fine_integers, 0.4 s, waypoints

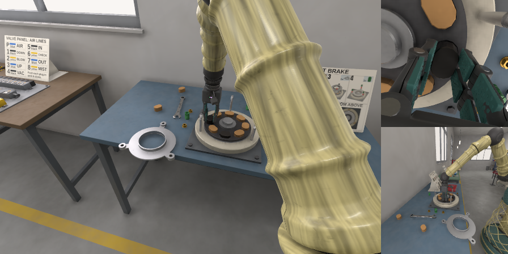R 818 -321 86, -1 -1 -100, 51 86 -1, 32. Base. Camera 134 -25 608, 75 -22 -62, -28 -96 0
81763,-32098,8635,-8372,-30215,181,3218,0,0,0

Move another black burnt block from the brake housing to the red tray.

79793,-34796,16975,-4872,-31049,145,0,-1,1,0
